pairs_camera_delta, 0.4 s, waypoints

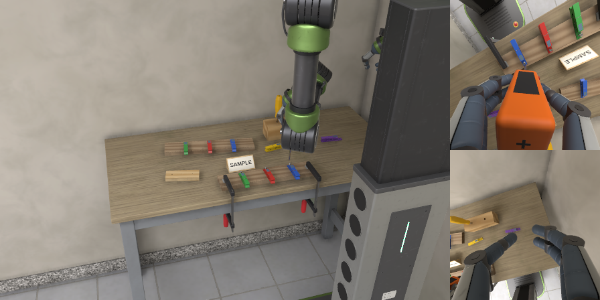R 578 -327 1775, -7 47 88, 100 1 8, 25, tips 0 -22 145, 12 20 146, -12 21 146. L 253 -84 1706, 0 84 54, -95 -16 25, 36, tips 0 27 145, 12 -26 146, -12 -26 147. Base. Camera 1038, -1 -85 -53

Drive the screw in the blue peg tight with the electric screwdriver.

R: position x=+0 y=+0 z=+0 grip=+1 thumb thumb_x=+0 thumb_y=+0 thumb_z=+0 index index_x=+0 index_y=-1 index_z=+0 middle middle_x=+0 middle_y=+0 middle_z=+0 | L: position x=+0 y=+7 z=-1 rotation rx=+0.3 ry=+0.5 rz=-0.8 grip=-15 thumb thumb_x=+0 thumb_y=-24 thumb_z=-10 index index_x=+0 index_y=+19 index_z=-6 middle middle_x=+0 middle_y=+20 middle_z=-6 | base forward=+0 left=+0 turn_left=+0.0
